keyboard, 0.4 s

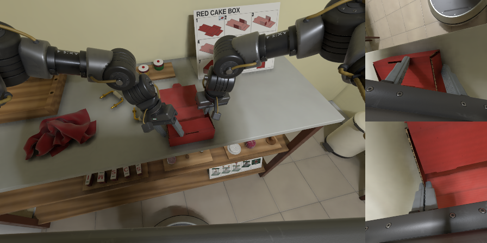R 99 538 444, -6 97 23, -97 0 -23, 1. L -38 533 333, 42 90 -15, -87 44 22, 66. Base. Camera 587, 0 81 59, 100 0 0

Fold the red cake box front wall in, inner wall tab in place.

R> x1 L> a2 r7 w6 e1 x1
